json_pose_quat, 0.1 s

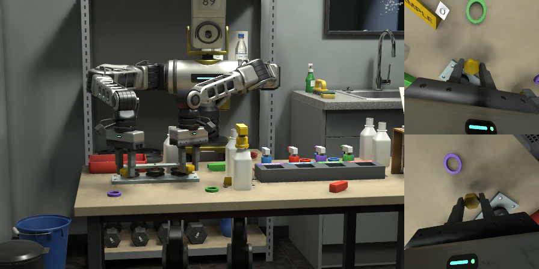R 583 -238 55, 0 0 -100, -59 -81 0, 35. L 532 -53 55, 0 0 -100, 59 -81 0, 34. Base. Camera 2453 14 464, -99 -1 -16, -1 100 0
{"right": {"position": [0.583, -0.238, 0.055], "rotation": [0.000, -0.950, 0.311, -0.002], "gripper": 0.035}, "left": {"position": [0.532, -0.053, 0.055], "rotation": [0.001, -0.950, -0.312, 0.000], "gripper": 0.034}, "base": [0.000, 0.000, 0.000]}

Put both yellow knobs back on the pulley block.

{"right": {"position": [0.581, -0.238, 0.090], "rotation": [0.000, -0.950, 0.312, 0.000], "gripper": 0.001}, "left": {"position": [0.531, -0.053, 0.090], "rotation": [0.001, -0.949, -0.316, 0.000], "gripper": 0.024}}
